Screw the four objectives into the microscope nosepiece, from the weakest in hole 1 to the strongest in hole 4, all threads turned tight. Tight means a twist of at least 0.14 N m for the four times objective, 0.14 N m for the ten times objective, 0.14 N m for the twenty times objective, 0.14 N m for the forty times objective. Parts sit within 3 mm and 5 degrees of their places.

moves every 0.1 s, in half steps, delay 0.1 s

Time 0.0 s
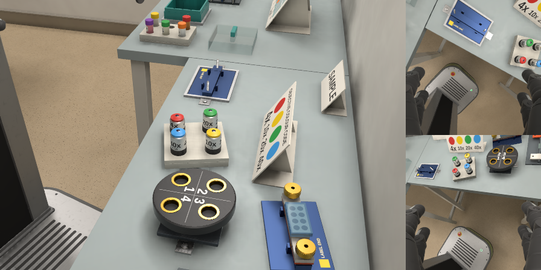C536 R427564369563574524506527404126t518426647i518574647m482574647r482426647e362553417 L472564454519598489525485404126t518574647i518426647m482426647r482574647e401539494

hold
R510508499493492501500t500506500i500494500m500494500r500506500
R527522495480480504500t500512500i500489500m500489500r500511500
R546532492468468507500t500511500i500489500m500489500r500511500
R560534492461462505500t500509499i500490499m500490499r500510499
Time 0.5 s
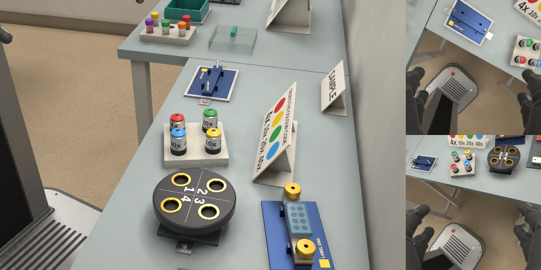C536 R432568368557579523519514403110t518437647i518563647m482563647r482437647e361555412 L472564454519598489525485404126t518574647i518426647m482426647r482574647e401539494

R572530500459458502500t500506500i500489500m500489500r500511500
R582524508458456497500t500505500i500489500m500489500r500511500
R591516518457456493500t500505500i500488500m500488500r500512500
R596510530457456490500t500507500i500489500m500489500r500511500
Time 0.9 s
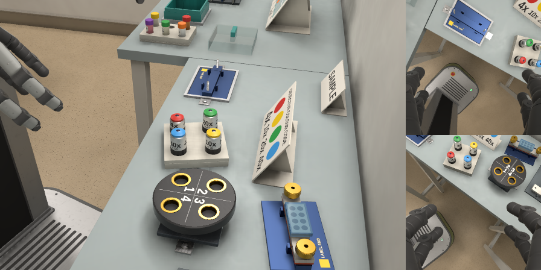C536 R450574369552584515549485414089t518445647i518550647m482550647r482450647e364557402 L472564454519598490525485404126t518574647i518426647m482426647r482574647e401539494

R602502546457454487500t500508500i500491500m500491500r500509500
R604494560459454483500t500508500i500495500m500495500r500505500
R598488568464458481500t500509500i500497500m500497500r500503500
R583486570470464481500t500501500i500494499m500494499r500506499
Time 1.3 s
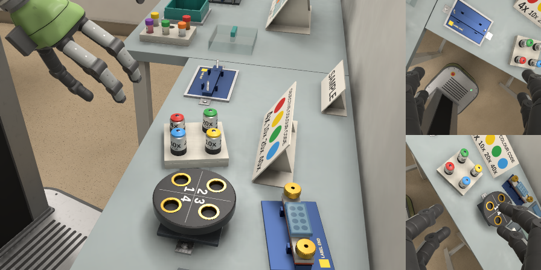C536 R472574381557582507570456444071t518455647i518542647m482542647r482458647e372558397 L472564454519598490525485404126t518574647i518426647m482426647r482574647e401539494

R553488552480474486500t500512499i500475496m500475496r500525496
R521492524492488491500t500502500i500501500m500501500r500499500
Rt500502500i500507501m500507501r500493501
hold
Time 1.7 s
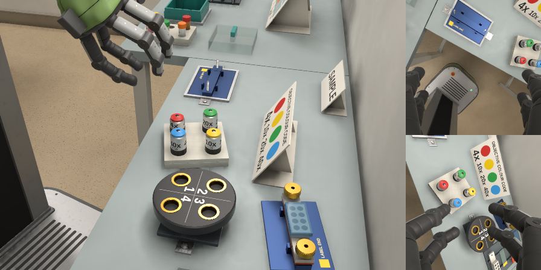C536 R479572388561579507573447457059t518460647i518535646m482535646r482465646e374558397 L472564454519598489525485404126t518574647i518426647m482426647r482574647e401539494

L497498500
hold
R501500501496494501500t500503500i500496500m500496500r500504500
R505504509479474503500t500509500i500490500m500490500r500510500
